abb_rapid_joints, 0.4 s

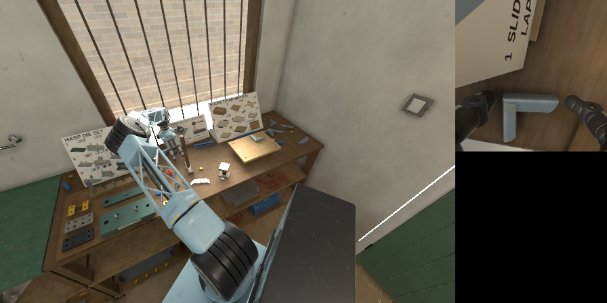R joints 12 70 -49 63 50 67 144, 774 -487 33, -1 0 -100, -93 38 1, 89, tips 0 -57 176, 30 125 157, 0 54 178, -30 125 157. Torso joints 469. Base. Head -61 42. Camera -20 130 847, 36 -65 -67, -88 -48 0
MoveAbsJ [12.2,70.5,-48.6,62.6,50.1,66.6,143.6], vmax, fine, tool0;
g_MoveTo 88.6;
Set_thumb [0.0,-57.4,176.0];
Set_index [30.3,124.9,156.9];
Set_middle [0.0,54.5,178.0];
Set_ring [-30.3,124.6,156.8];
Set_torso [468.9];
Set_base [0.0,0.0,0.0];
Set_head [-61.3,42.3];

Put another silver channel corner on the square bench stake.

MoveAbsJ [12.3,71.0,-48.3,62.6,50.4,65.9,143.5], vmax, fine, tool0;
g_MoveTo 84.2;
Set_thumb [0.0,-54.4,176.0];
Set_index [30.3,124.9,157.0];
Set_middle [0.0,51.0,178.0];
Set_ring [-30.3,125.0,156.4];
Set_base [0.1,0.0,0.0];
